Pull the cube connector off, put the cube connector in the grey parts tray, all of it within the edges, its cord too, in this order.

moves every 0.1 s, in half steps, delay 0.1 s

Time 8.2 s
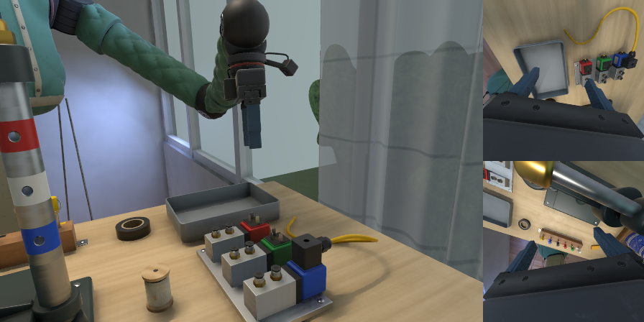C515 R424491330500600500453500412110e310462282 L504533390502599485511485402081e472518517

L525502409507478501491
L525500409507478501500
L525498409507480501489
L526498410508478503500e492450378
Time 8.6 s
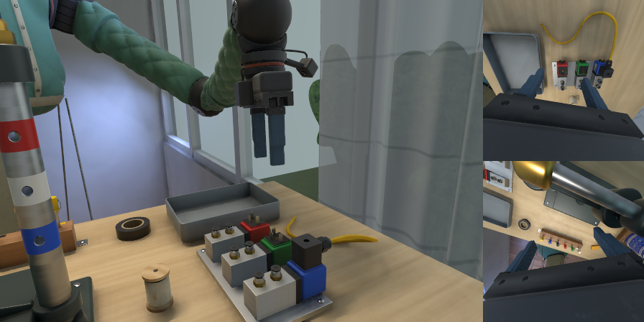C515 R424491329500600500453500412110e311462282 L510534369501600492527492404062e472513493

L525500409508476503495e487444374
L526504410507480501500e479440376
L522506417504486500500
L520504425502490499500
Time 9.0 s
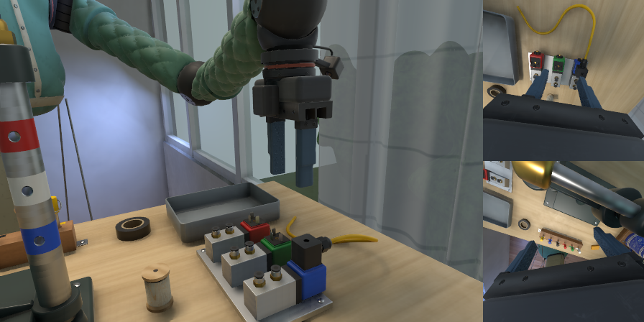C515 R424491329500600500453500412110e311463282 L515535348500600499541499409056e469502468

L515506445502492499500
L509502473
L502498495499498498497
L500496504497500499497
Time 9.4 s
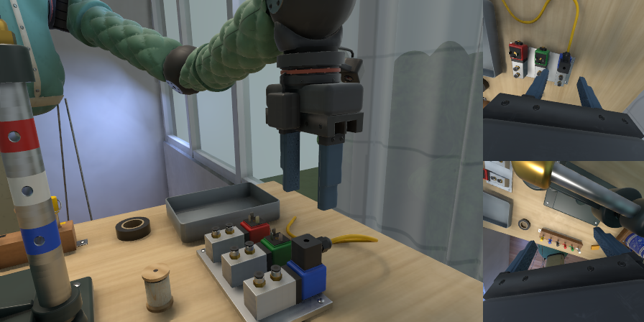C515 R424491329500600500453500412110e311462282 L518537338500600501546501411056e464493453

R500496504
L499496503500500500500
L497496499
hold
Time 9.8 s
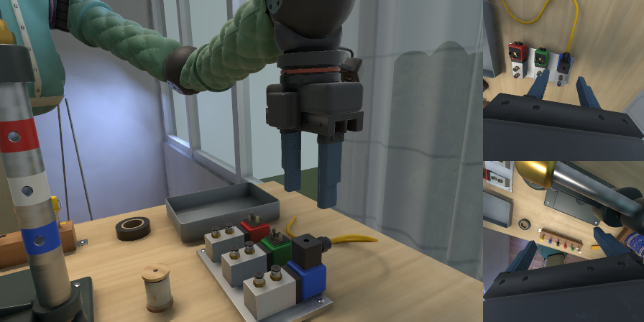C515 R424491330500600500453500412110e311462282 L518537338500600500546500411053e465494453

hold
hold
hold
R499496503
L499510503
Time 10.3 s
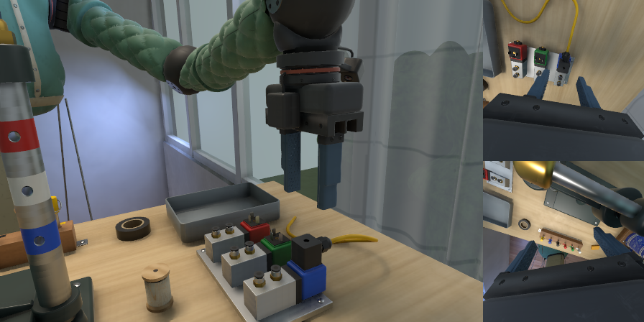C515 R424491330500600500453500412110e311462282 L518537338500600500546500411053e464494453

L498534501
L497552499500498500500
L498560501
L498556501
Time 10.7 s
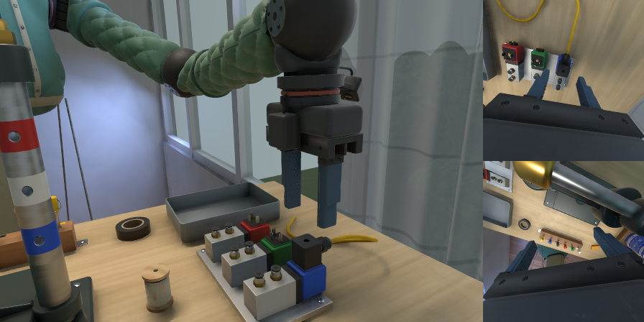C515 R424491329500600500453500412110e311462282 L518544337500600500546500411053e463496452

L497550504
L497530504
L497512504
hold
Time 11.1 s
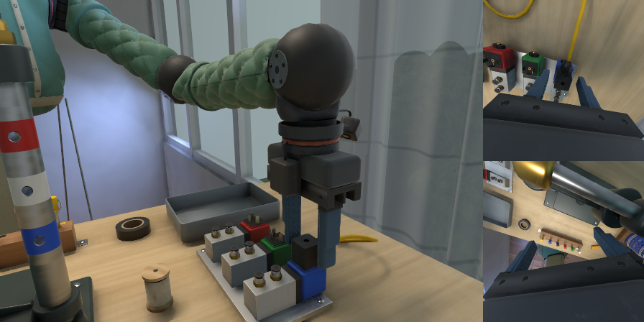C515 R424491329500600500453500412110e311462282 L518555337500600501547501412053e460499451

hold
L499494503500500500460
L499496503500500500460
L497496504498500501460
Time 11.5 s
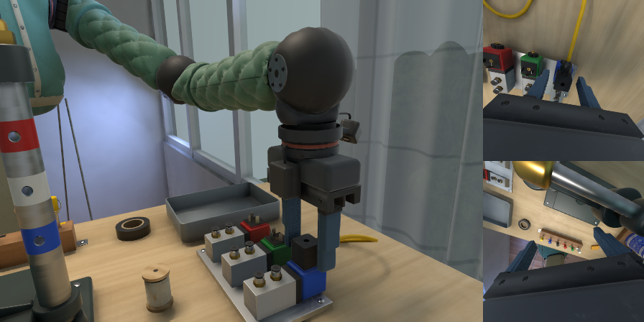C515 R424491329500600500453500412110e311462282 L518555337500600501547501412053e460499450

L497496504498500501460
L499496503499500498472
hold
hold
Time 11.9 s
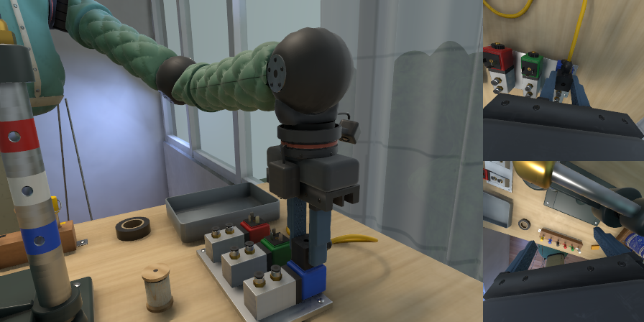C515 R424491329500600500453500412110e311462282 L518555337500600500547500412027e460499451

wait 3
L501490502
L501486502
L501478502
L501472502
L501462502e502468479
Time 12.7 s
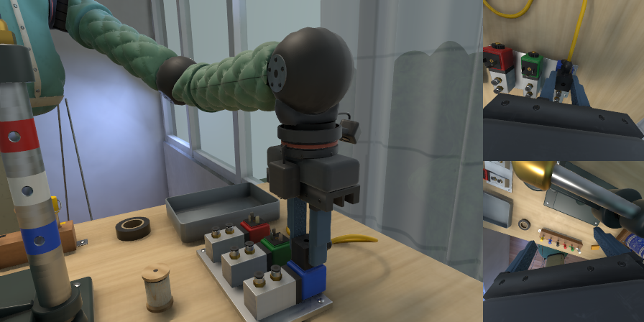C515 R424491329500600500453500412110e311463282 L518555337500600501547501412027e460500451

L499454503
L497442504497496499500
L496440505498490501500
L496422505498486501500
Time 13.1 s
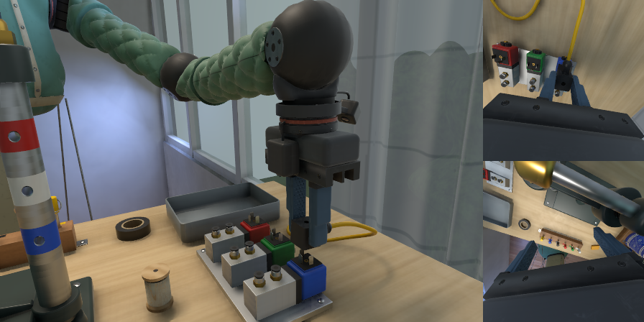C515 R424490330500600500453500412110e311462282 L518548337500600500548500412028e462497453

L489406505500484500500
L484396508498482501500
L478396514498478501500e512470492
L467414519498474501500
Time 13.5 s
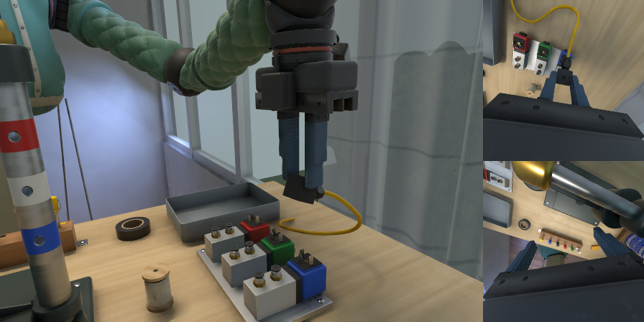C515 R424491329500600500453500412110e311462282 L516529338500600498558499419027e465494454

L460436523496470502500
L455458526496466502500
L455474526498466501500e500514513
L450488526498466501500e513504525
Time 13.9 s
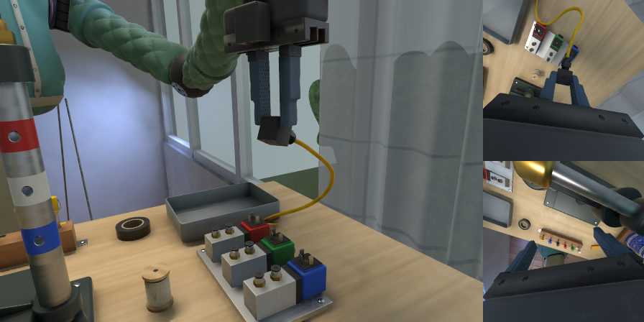C515 R424491329500600500453500412110e311462282 L508514342500600496575497434027e466497459

L449492528496468502500e518500531
L456496525497474504500e508506520
L467498519499480503500
L480500510499490503500
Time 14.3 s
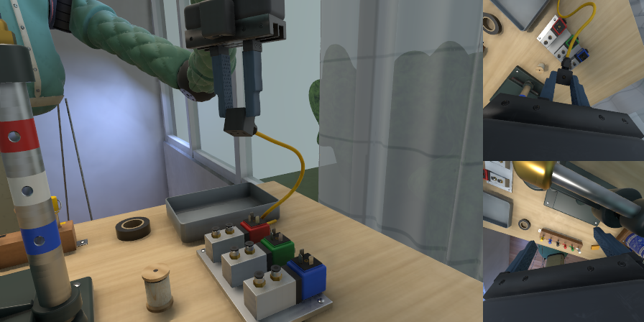C515 R424491329500600500453500412110e311463282 L498513347501600494588496453027e470500467

hold
L499498503
hold
L499494503502500499500
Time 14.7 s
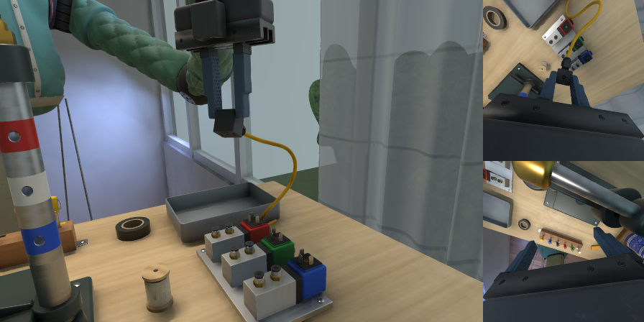C515 R424491329500600500453500412110e311463282 L496513348500600494590497457027e469502468

L504486494507498496500
L507476483512498494500
L512464471520500490500
L517452462527500486500
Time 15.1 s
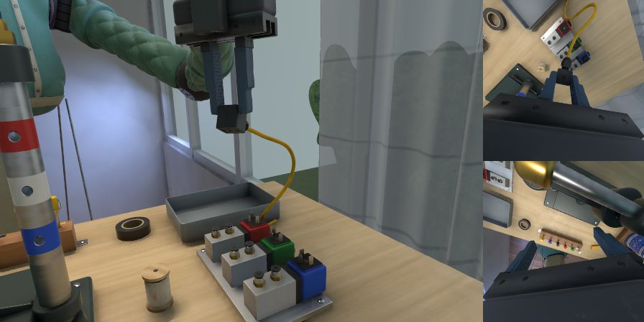C515 R424491329500600500453500412110e311463282 L497511346503600499591497458027e469497464

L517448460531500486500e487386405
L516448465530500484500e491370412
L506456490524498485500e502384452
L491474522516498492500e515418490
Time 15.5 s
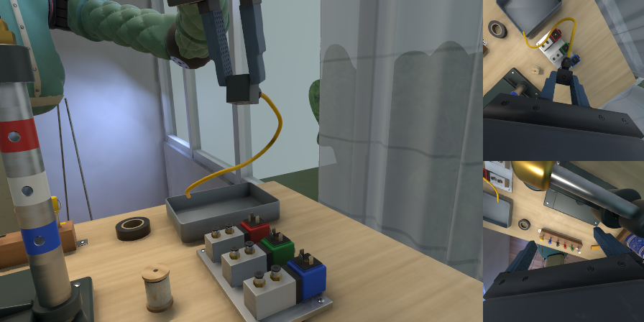C515 R424491329500600500453500412110e311462282 L501501337513597522590497457027e468475447

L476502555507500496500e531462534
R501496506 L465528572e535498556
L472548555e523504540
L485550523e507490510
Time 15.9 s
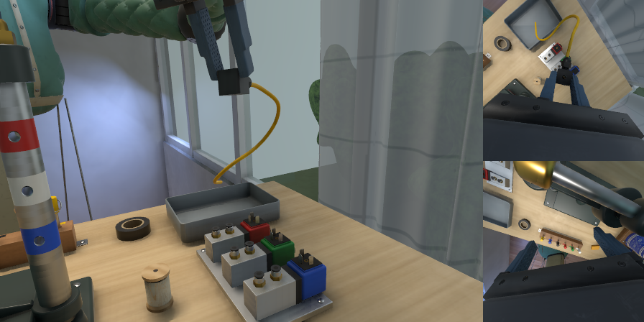C515 R424491330500600500453500412110e311462282 L497502346519594529590495457027e477465457

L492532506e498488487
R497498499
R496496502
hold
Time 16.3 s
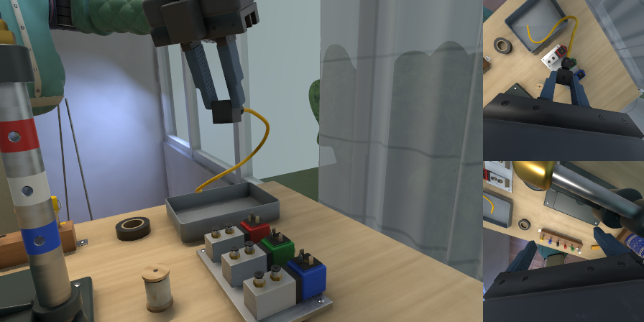C515 R424491329500600500453500412110e311463282 L495509348518594529590496457027e479463460

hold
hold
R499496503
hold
